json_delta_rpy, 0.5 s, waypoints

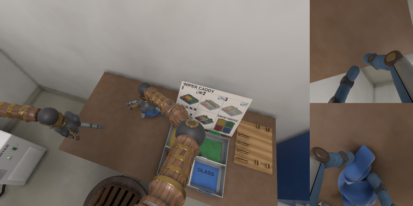R 721 -52 36, 0 0 -100, 100 -1 0, 46, tips 0 -33 179, 146 0 158, 0 33 179, -144 0 159. L 436 284 158, 17 6 -98, -94 -30 -18, 18, tips 0 19 179, 146 0 157, 0 -19 179, -146 0 157. Base. Camera 257 -259 1090, 45 15 -88, 31 -95 0

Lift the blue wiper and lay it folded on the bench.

{"right": {"position": {"x": 0.0, "y": -1.3, "z": -15.5}, "rotation": {"roll": 0.0, "pitch": -0.2, "yaw": 0.1}, "grip": 0.24, "thumb": {"thumb_x": 0.0, "thumb_y": -0.4, "thumb_z": 0.0}, "index": {"index_x": 0.1, "index_y": 0.0, "index_z": -0.1}, "middle": {"middle_x": 0.0, "middle_y": 0.1, "middle_z": 0.0}, "ring": {"ring_x": -2.3, "ring_y": 0.0, "ring_z": -2.3}}, "left": {"position": {"x": 0.1, "y": 0.2, "z": -0.2}, "index": {"index_x": -0.3, "index_y": 0.0, "index_z": 0.1}, "middle": {"middle_x": 0.1, "middle_y": -0.2, "middle_z": -0.1}, "ring": {"ring_x": 0.7, "ring_y": 0.0, "ring_z": 0.5}}, "base": {"forward": 0.0, "left": -0.1, "turn_left": 0.0}}
